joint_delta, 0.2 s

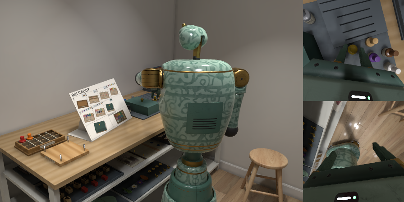R joints 1 -1 -4 101 38 -118 43, 351 -216 691, 0 0 -100, 0 -100 0, 110. L joints 82 9 -86 49 75 -78 -96, 701 129 906, 47 12 -88, 25 -97 0, 36. Torso joints 334. Base. Camera -1351 418 1573, 94 -12 -32, -12 -99 2

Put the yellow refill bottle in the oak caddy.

L494497498494492510498500 B500500500
